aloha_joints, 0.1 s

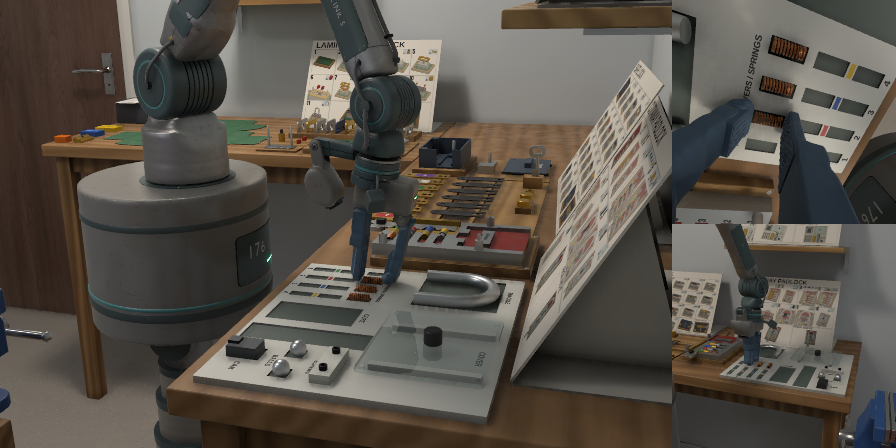R joints 24 34 118 -6 35 -110, 424 -195 26, -15 0 -99, -99 -1 15, 31. Torso joints 210. Base. Camera 748 -1232 423, -32 90 -29, 95 32 -3
[0.427, 0.601, 2.061, -0.102, 0.614, -1.917, 0.35, 0.210, 0.000, 0.000, 0.000]

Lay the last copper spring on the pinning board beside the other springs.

[0.427, 0.582, 2.060, -0.099, 0.635, -1.920, 0.35, 0.210, 0.000, 0.000, 0.000]
